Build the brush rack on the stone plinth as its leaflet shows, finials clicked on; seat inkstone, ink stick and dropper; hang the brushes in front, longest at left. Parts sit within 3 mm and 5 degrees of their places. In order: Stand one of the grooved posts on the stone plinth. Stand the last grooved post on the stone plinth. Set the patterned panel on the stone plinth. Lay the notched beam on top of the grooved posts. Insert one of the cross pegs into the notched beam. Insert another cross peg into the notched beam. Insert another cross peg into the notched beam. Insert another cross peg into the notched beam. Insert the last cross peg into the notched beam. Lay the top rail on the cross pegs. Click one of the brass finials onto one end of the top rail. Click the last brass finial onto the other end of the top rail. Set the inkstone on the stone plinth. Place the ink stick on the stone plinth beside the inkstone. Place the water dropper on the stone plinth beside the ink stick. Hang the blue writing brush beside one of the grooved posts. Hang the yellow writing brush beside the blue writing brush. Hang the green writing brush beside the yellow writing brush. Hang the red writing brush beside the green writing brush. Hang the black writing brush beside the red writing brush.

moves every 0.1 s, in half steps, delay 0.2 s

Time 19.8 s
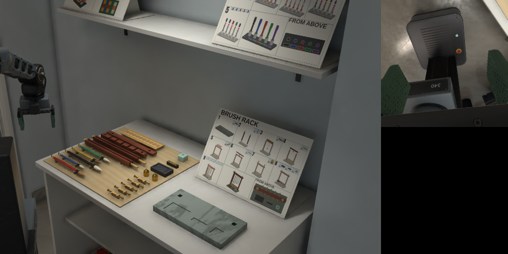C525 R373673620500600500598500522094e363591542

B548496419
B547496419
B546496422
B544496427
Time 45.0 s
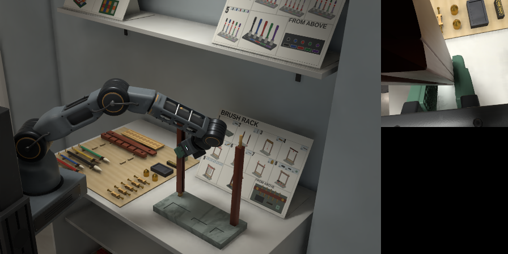C525 R497690607445566551568499574022e445629582

R500510500
R500510500
R500512500
R500510500
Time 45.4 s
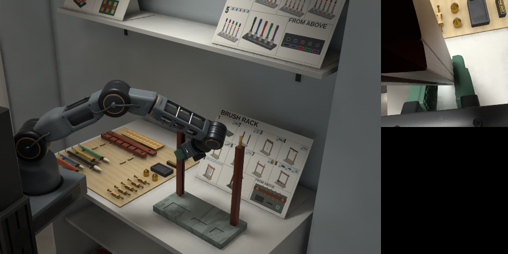C525 R497693607444565551567499574022e446630582

R500506500
hold
hold
R500502500500500500522
hold
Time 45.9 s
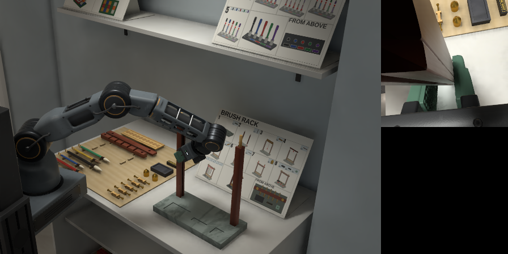C525 R497695607444565551567499574022e447631582

hold
hold
hold
hold
hold
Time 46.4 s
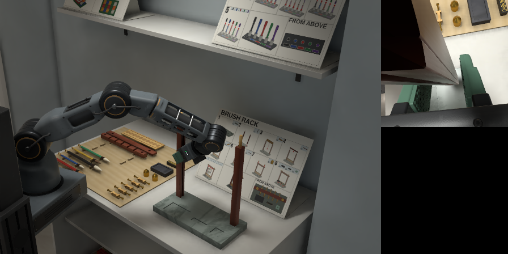C525 R497695607444565551567499574041e447631582

hold
hold
hold
hold
